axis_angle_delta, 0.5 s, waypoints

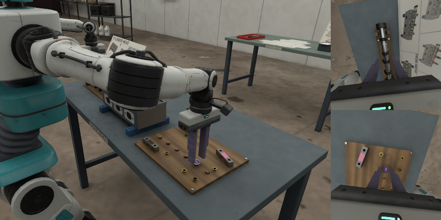R 355 -487 33, 0 0 -100, -99 15 0, 34. L 494 345 85, 0 0 -100, 99 -15 0, 45. Base. Camera -178 -865 504, 65 63 -43, 70 -71 1

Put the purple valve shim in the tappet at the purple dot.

right position: -0.1 0.1 -1.2; gripper: 0.0
left position: 0.0 0.0 0.0
